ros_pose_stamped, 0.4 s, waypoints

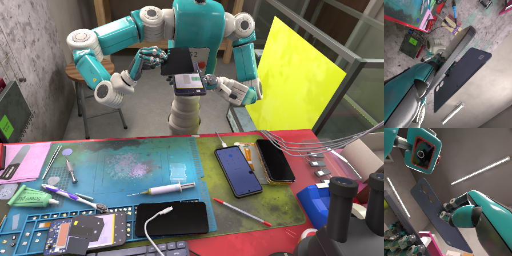R 309 -132 1010, 3 99 11, -27 -10 96, 0, tips 11 26 82, 14 33 83, 3 33 81, -8 32 80, -15 28 71. L 331 -67 1001, 0 -47 88, 0 88 47, 19, tips 31 -70 49, 18 -96 63, 2 -101 67, -12 -96 64, -27 -83 54. Camera 834 -178 1273, -71 19 -68, 16 98 10
right_pose: {position: {x: 0.3090, y: -0.1316, z: 1.0100}, orientation: {x: -0.079, y: 0.661, z: 0.738, w: 0.111}}
right_gripper: {position: 0.0000}
right_thumb: {thumb_x: 0.0107, thumb_y: 0.0262, thumb_z: 0.0820}
right_index: {index_x: 0.0144, index_y: 0.0333, index_z: 0.0830}
right_middle: {middle_x: 0.0029, middle_y: 0.0333, middle_z: 0.0810}
right_ring: {ring_x: -0.0081, ring_y: 0.0319, ring_z: 0.0796}
right_little: {little_x: -0.0153, little_y: 0.0281, little_z: 0.0715}
left_pose: {position: {x: 0.3306, y: -0.0665, z: 1.0013}, orientation: {x: 0.243, y: -0.002, z: -0.002, w: 0.970}}
left_gripper: {position: 0.0188}
left_thumb: {thumb_x: 0.0313, thumb_y: -0.0698, thumb_z: 0.0489}
left_index: {index_x: 0.0176, index_y: -0.0959, index_z: 0.0627}
left_middle: {middle_x: 0.0025, middle_y: -0.1011, middle_z: 0.0670}
left_ring: {ring_x: -0.0119, ring_y: -0.0959, ring_z: 0.0637}
left_little: {little_x: -0.0268, little_y: -0.0826, little_z: 0.0544}

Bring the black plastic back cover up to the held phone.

right_pose: {position: {x: 0.3093, y: -0.1297, z: 1.0040}, orientation: {x: -0.075, y: 0.700, z: 0.705, w: 0.083}}
right_thumb: {thumb_x: 0.0093, thumb_y: 0.0395, thumb_z: 0.0760}
right_index: {index_x: 0.0134, index_y: 0.0248, index_z: 0.0790}
right_middle: {middle_x: 0.0029, middle_y: 0.0329, middle_z: 0.0808}
right_ring: {ring_x: -0.0080, ring_y: 0.0318, ring_z: 0.0795}
right_little: {little_x: -0.0160, little_y: 0.0290, little_z: 0.0709}
left_pose: {position: {x: 0.3307, y: -0.0666, z: 1.0019}, orientation: {x: 0.246, y: -0.003, z: 0.000, w: 0.969}}
left_gripper: {position: 0.0191}
left_thumb: {thumb_x: 0.0321, thumb_y: -0.0695, thumb_z: 0.0495}
left_index: {index_x: 0.0179, index_y: -0.0961, index_z: 0.0630}
left_middle: {middle_x: 0.0025, middle_y: -0.1009, middle_z: 0.0676}
left_ring: {ring_x: -0.0119, ring_y: -0.0951, ring_z: 0.0646}
left_little: {little_x: -0.0258, little_y: -0.0810, little_z: 0.0569}
